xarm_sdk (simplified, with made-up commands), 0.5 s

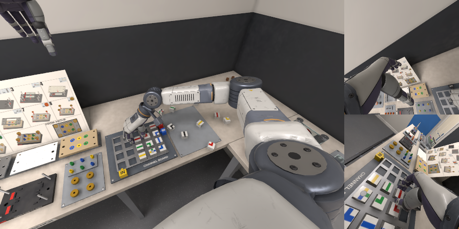R 505 -147 895, 0 0 -100, 25 97 0, 25, tips 15 26 125, 24 66 126, 6 66 126, -10 42 57, -22 41 52. L 624 -30 1295, 0 0 -100, -100 0 0, 96, tips 15 12 123, 21 -106 124, 4 -106 125, -13 -107 122, -28 -104 102. Base. Camera 114 -49 1430, 56 -42 -71, -61 -79 0
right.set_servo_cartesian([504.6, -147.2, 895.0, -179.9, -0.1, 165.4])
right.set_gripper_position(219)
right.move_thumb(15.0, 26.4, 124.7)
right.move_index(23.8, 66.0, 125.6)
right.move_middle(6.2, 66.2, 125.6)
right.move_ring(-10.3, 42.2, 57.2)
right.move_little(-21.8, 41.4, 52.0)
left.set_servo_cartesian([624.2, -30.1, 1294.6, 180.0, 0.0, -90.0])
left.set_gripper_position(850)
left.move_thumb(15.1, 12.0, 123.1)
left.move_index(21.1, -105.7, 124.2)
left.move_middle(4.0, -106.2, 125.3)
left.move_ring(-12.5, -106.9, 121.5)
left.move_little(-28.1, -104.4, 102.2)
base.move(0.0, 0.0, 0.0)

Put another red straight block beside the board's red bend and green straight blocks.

right.set_servo_cartesian([504.6, -147.2, 896.0, -179.9, -0.2, 165.4])
right.set_gripper_position(281)
right.move_thumb(15.0, 23.4, 124.7)
right.move_index(23.8, 69.0, 125.6)
right.move_middle(6.2, 69.3, 125.6)
right.move_ring(-10.4, 41.1, 58.2)
right.move_little(-21.5, 41.4, 51.9)
left.set_servo_cartesian([624.3, -30.3, 1294.6, 180.0, 0.0, -90.0])
base.move(0.0, 0.1, 0.0)
